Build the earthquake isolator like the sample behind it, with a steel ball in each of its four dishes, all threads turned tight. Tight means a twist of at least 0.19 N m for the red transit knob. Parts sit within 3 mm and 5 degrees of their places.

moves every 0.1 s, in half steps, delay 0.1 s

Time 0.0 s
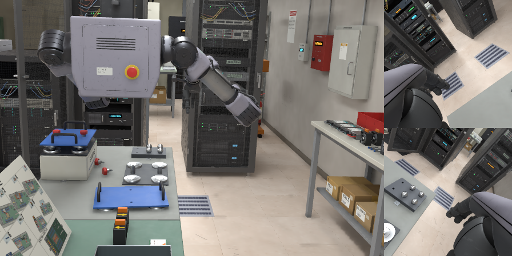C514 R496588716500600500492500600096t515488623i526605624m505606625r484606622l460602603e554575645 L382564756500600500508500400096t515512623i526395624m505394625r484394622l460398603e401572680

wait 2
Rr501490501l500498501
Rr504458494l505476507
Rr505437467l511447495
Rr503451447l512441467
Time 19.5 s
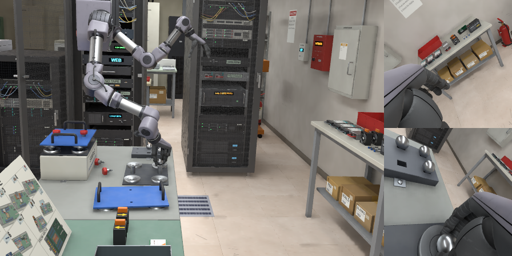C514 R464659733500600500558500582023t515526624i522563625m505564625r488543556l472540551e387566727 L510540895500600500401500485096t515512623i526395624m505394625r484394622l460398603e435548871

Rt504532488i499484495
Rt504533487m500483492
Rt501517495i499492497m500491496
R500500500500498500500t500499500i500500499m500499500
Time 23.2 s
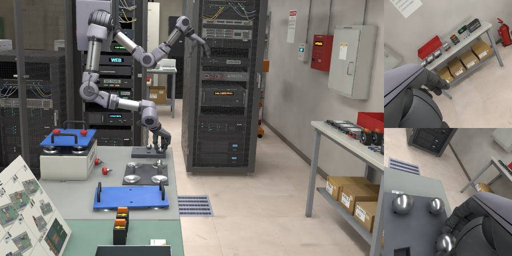C514 R461656778500600500558500581023t515528624i522566625m505567625r489540563l473538557e374579758 L510540895500600500401500485096t515512623i526395624m505394625r484394622l460398603e435548871

R487438473r500500497l500500498
R476440453t505538483r500501497l500500498
R462460432t505537484m500479491l500501498
R453482419t505536484i498480493m500480491r500501497l500501498
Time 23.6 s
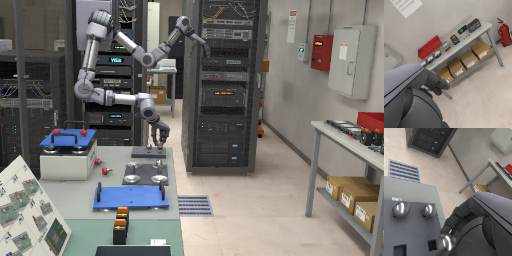C514 R459644772500600499558500581023t515528624i522566625m505567625r488541559l473538554e369575748 L510540895500600500401500485096t515512623i526395624m505394625r484394622l460398603e435548871

R451494414t505535485i498481494r500501498l500501498
R451500412t504534486i499482494m500481492
R451502412t504533486r500501499l500501499
R452504410t504532487m500482493l500501499
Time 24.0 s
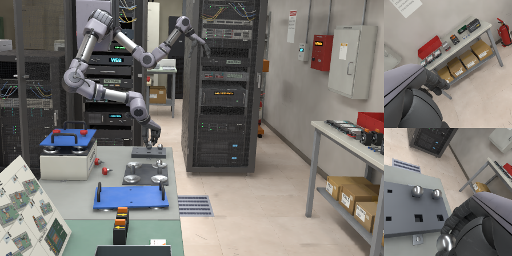C514 R448642755500600500558500581023t515528624i522566625m505567625r488542556l473539552e363561725 L510540895500600500401500485096t515512623i526395624m505394625r484394622l460398603e435548871

R452508415i499483494l500501499
R456524424t504531487
R463546435t504531488m500483492
R477558458t504530488
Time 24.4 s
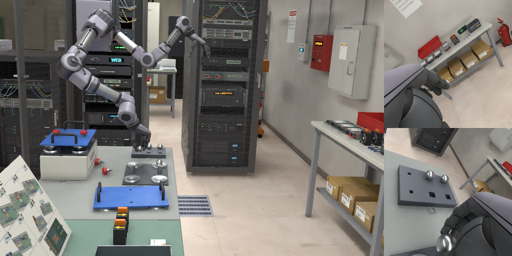C514 R438645736500600500558500582024t515528624i522566625m505567625r488543556l472540551e364545709 L510540895500600500401500485096t515512623i526395624m505394625r484394622l460398603e435548871

R487558480t504531488
R494546492
R498530499t504533487m500482493
R501518498
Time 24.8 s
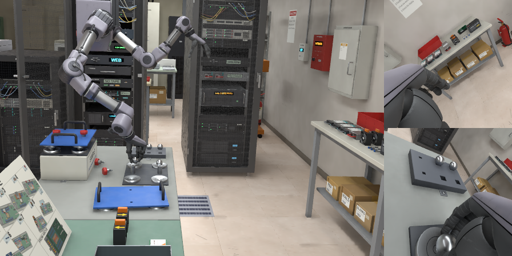C514 R434657730500600500558500581024t515527624i522566625m505566625r488543556l472540551e365552714 L510540895500600500401500485096t515512623i526395624m505394625r484394622l460398603e435548871

hold
R500502500
hold
hold
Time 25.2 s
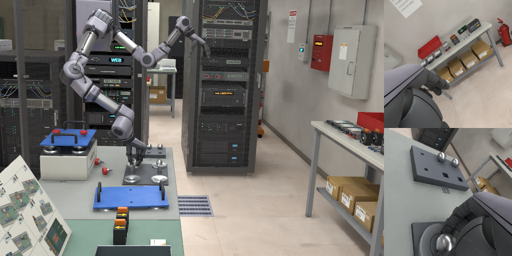C514 R434659730500600500558500581023t515527624i522565625m505566625r488543556l472540551e366554716 L510540895500600500401500485096t515512623i526395624m505394625r484394622l460398603e435548871

R500502500500498500500t502517495i499491498m500491497
Rt501500500i500499500m500499500
R500502500500498500500t500499500i500501500m500501500
R500500500500496500500
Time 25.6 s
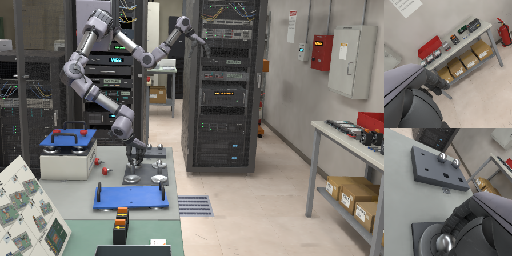C514 R434659730500600500557500582025t515526624i522566625m505567625r488543556l472540551e366554716 L510540895500600500401500485096t515512623i526395624m505394625r484394622l460398603e435548871

R500484500t499500500i500501500m500501500
R501462504t499499500m500501500
R504440522t500496500i500505500m500504500
R506432543t500494500i501507500m500506500r500498505l500499504
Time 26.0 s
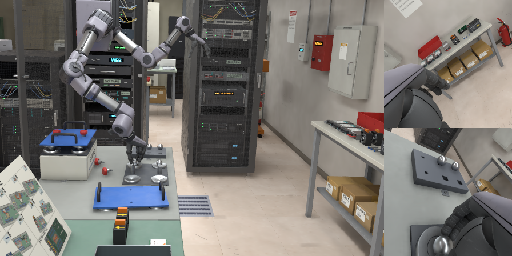C514 R435655731500600500556500583028t515525624i522568625m505568626r488543556l472540551e365550713 L510540895500600500401500485096t515512623i526395624m505394625r484394622l460398603e435548871

R511450574i500505500r500497506
R516470594502502501500t500498500r500498507l500499505
R517488605r500499505l500499504
R518492606500502500500r500500504l500499504
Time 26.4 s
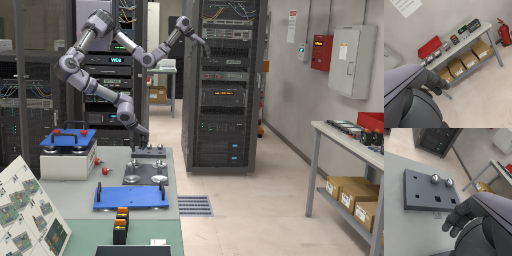C514 R437644745500600500556500583040t515519624i523574625m505574626r489540562l473539555e360549714 L510540895500600500401500485096t515512623i526395624m505394625r484394622l460398603e435548871

R518496606
R518496606
R518496606
R518498606500502500500
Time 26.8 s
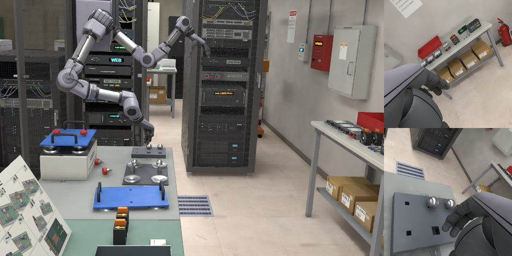C514 R441643767500600500557500582040t515519624i523574625m505574626r489540566l473538559e354566737 L510540895500600500401500485096t515512623i526395624m505394625r484394622l460398603e435548871

R518510601
R514526592
R512546566
R506558535
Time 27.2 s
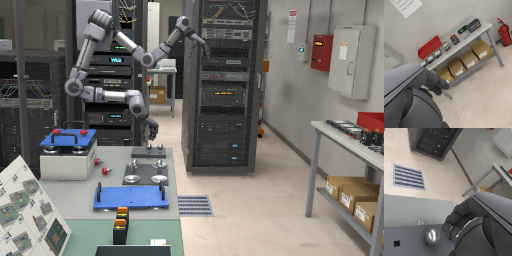C514 R444645789500600500558500582040t515519624i523574625m505574626r489540566l473538559e355576767 L510540895500600500401500485096t515512623i526395624m505394625r484394622l460398603e435548871

R501552511
R499536504
R500516500
R500504500
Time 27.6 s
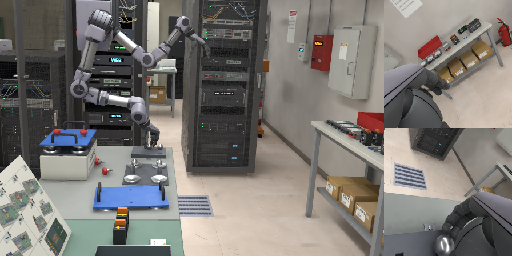C514 R445656794500600500558500582040t515519624i523574625m505574626r489540566l473538559e359578773 L510540895500600500401500485096t515512623i526395624m505394625r484394622l460398603e435548871

hold
hold
Rt500503500i500496500m500496500
Rt500507500i499493500m500492500
Rt500510500i499493500m500490500
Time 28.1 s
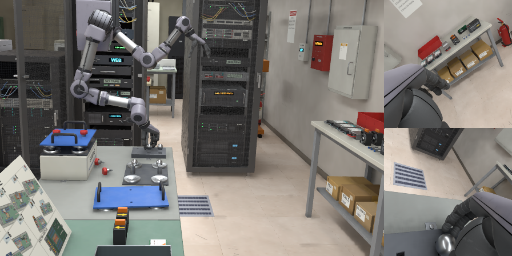C514 R445656794500600500558500582038t515520624i523573626m505573626r489540566l473538559e359578773 L510540895500600500401500485096t515512623i526395624m505394625r484394622l460398603e435548871

Rt500506500i499494499m500494499
Rt501500500i500499500m500498499
Rt502515496i499492498m500492496r500500499l500500499
Rt503531488i499485495m500485493r500500497l500500497
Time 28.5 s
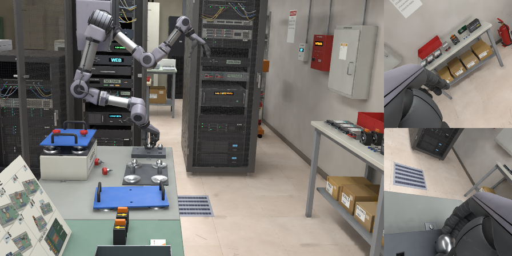C514 R445656794500600500558500582028t515524625i522567625m505567626r489540566l473538559e359578773 L510540895500600500401500485096t515512623i526395624m505394625r484394622l460398603e435548871

Rt504540482i498480493m500480491
R501488498r500500497l500500498
R501470498i498479493m500479491r500500497l500500498
R505450485500504500500i498479492m500478490l500500498
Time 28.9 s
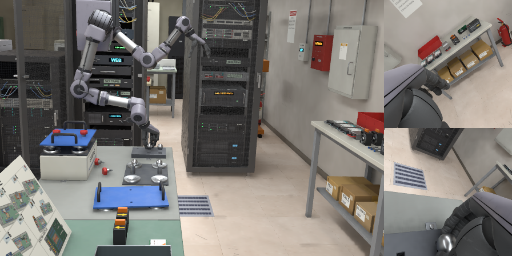C514 R445656794500600500558500582023t514528624i522566625m505567625r489540563l473538556e359578773 L510540895500600500401500485096t515512623i526395624m505394625r484394622l460398603e435548871

R509434463500508500500t505537483i498480492r500500497l500500498
R513438435500514500500t505535485i498481493m500480491l500501498
R518466413500518500500t505534486i499482494m500481492r500501497l500501498
R522486398500522500500t505533486l500501498
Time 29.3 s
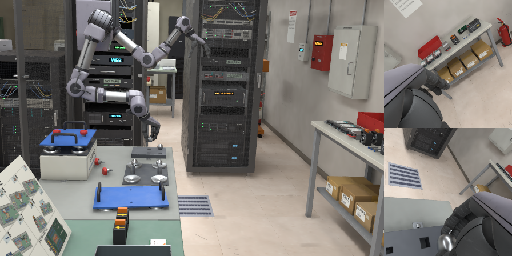C514 R447644786500600500563500578023t514528624i522565625m505566625r489540559l473538554e356576764 L510540895500600500401500485096t515512623i526395624m505394625r484394622l460398603e435548871

R523496394500522500500t505532487i499483494m500482492
R521500394500522500500t504531488m500482493r500501499l500501499
R522502392501522498500
R521500394501522498500t504530488i499484495m500483493r500501499l500501499
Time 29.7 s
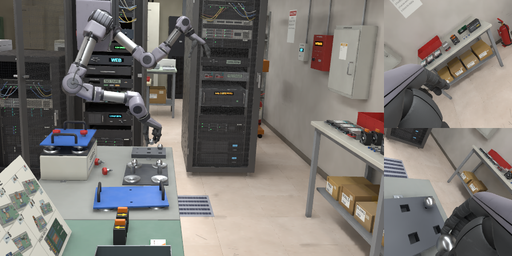C514 R451642764499600500574500567024t515527624i522566625m505566625r488541557l472539552e359569739 L510540895500600500401500485096t515512623i526395624m505394625r484394622l460398603e435548871

R524500392498524499500r500501499
R524500392498524499500
R522500392500522500500t503529489
R522500392500522500500
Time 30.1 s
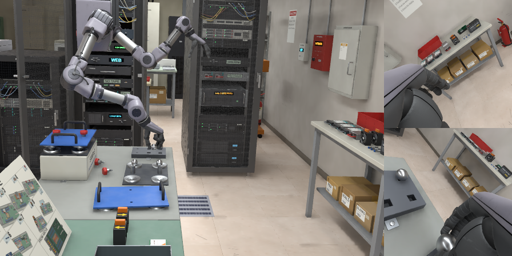C514 R456642741500600500585500553024t515527624i522566625m505566626r488543556l472540551e364558721 L510540895500600500401500485096t515512623i526395624m505394625r484394622l460398603e435548871

R523500394498522499500
R522500398498522499500
R522500392498524499500
R521500394498524499500
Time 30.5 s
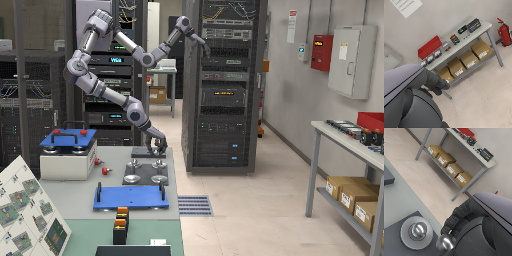C514 R461642718500600501592500538024t515527624i522566625m505566626r488543556l472540551e371549711 L510540895500600500401500485096t515512623i526395624m505394625r484394622l460398603e435548871

R523502394500522500500
R522518400500520500500
R519540408498518499500
R513558437498514501500
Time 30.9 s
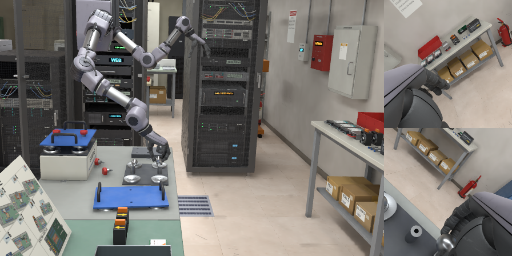C514 R466644694500600501598499522024t515527624i522566625m505566626r488543556l472540551e381548708 L510540895500600500401500485096t515512623i526395624m505394625r484394622l460398603e435548871

R507564469499508502500
R503556490
R501540498
R500522500
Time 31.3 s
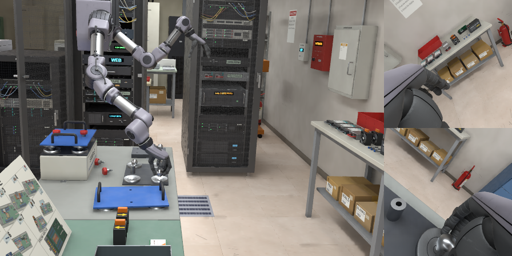C514 R468656685500600501599500515024t515527624i522566625m505566626r488543556l472540551e394557717 L510540895500600500401500485096t515512623i526395624m505394625r484394622l460398603e435548871

hold
hold
hold
R500502500t501515496i499492498m500492497
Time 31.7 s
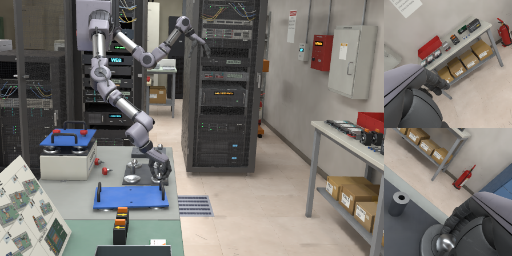C514 R468659685500600500599500515024t515527624i522566625m505566625r488543556l472540551e397558719 L510540895500600500401500485096t515512623i526395624m505394625r484394622l460398603e435548871

R500502500500498500500t500499500i500499500m500499500
R500502500500496500500i500501500m500501500
R498498499
R498482501500498500500t499500500i500501500m500501500
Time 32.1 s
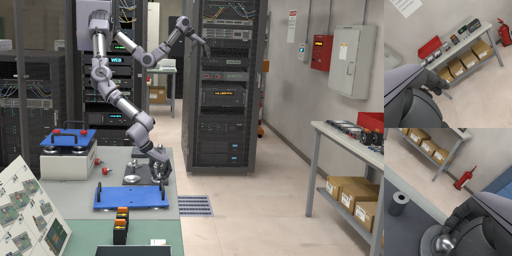C514 R468658685500600500599500517027t515525624i522567626m505568626r488543556l472540551e398558719 L510540895500600500401500485096t515512623i526395624m505394625r484394622l460398603e435548871

R499462504i500501500m500501500
R499442518500496500500t500496500i500505500m500505500r500500501
R496434543500490500500t501494500i501507500m500506500r500498505l500499504
R494450575501484498500i500505500r500497506
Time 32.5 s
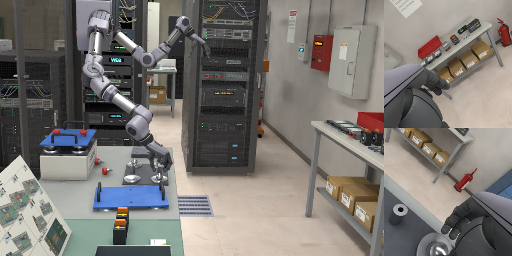C514 R468649688500600500598500520033t514523624i523571626m505571626r488543556l472540551e389554714 L510540895500600500401500485096t515512623i526395624m505394625r484394622l460398603e435548871

R494474596501482498500r500498506l500499504
R491490606502480501500m500500499r500500505l500499504
R491496608502478501500t500501500r500500504l500499504
R493498607500478500500l500499503
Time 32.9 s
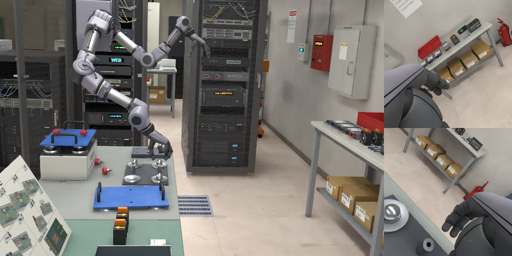C514 R466644708500600500594500533040t515519624i523574626m505574625r489540564l473539557e378550711 L510540895500600500401500485096t515512623i526395624m505394625r484394622l460398603e435548871

R493498608500478500500l500499502
R494498605502478501500
R492498604502478501500
R492496604500478500500
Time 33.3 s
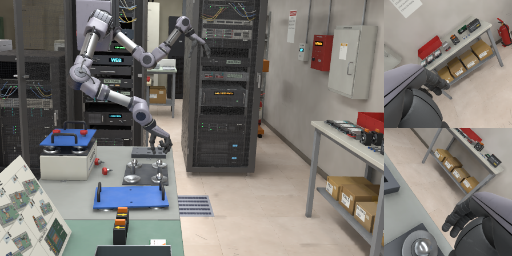C514 R464643732500600500588500548039t515520624i523574626m505574625r489540566l473537559e372558718 L510540895500600500401500485096t515512623i526395624m505394625r484394622l460398603e435548871

R492496604501478498500
R493498607502478499500
R493498607502480501500
R493498607500480500500
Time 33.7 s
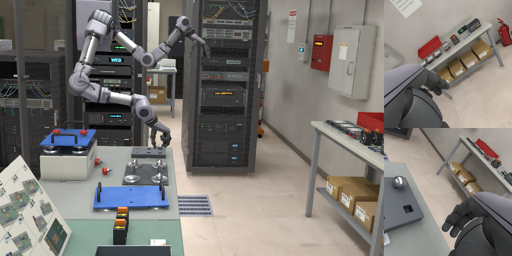C514 R463643754501600500579500562039t515520624i523574626m505574625r489540566l473537559e369567732 L510540895500600500401500485096t515512623i526395624m505394625r484394622l460398603e435548871

R493498607500478500500
R493498607502478501500
R494498605502478501500
R493512600499480502500
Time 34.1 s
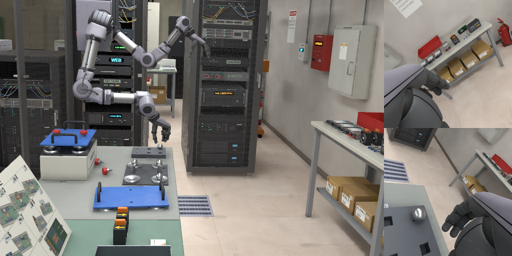C514 R461642777501600500568499574039t515520624i523574626m505574625r489540566l473537559e368577752 L510540895500600500401500485096t515512623i526395624m505394625r484394622l460398603e435548871

R493530592500482500500
R496548563500486500500
R497558532
R498550512500498500500
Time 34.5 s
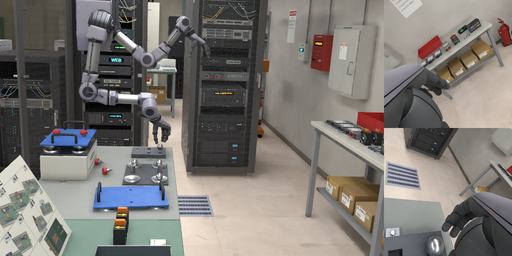C514 R460650794500600500558500581039t515520624i523574626m505574625r489540566l473537559e370581772 L510540895500600500401500485096t515512623i526395624m505394625r484394622l460398603e435548871

R499532504
R501516498
hold
hold
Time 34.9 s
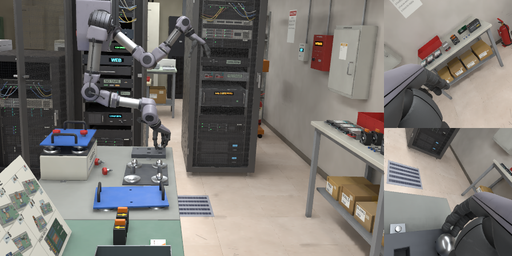C514 R460656795500600500558500581039t515520624i523574626m505574625r489540566l473537559e372581774 L510540895500600500401500485096t515512623i526395624m505394625r484394622l460398603e435548871

R500500500
Rt500501500i500497499m500499500
Rt500504500i499494499m500495500
Rt500508500i499491500m500492500
Rt500510500i499494500m500490500
Rt500503500i500501500m500496500
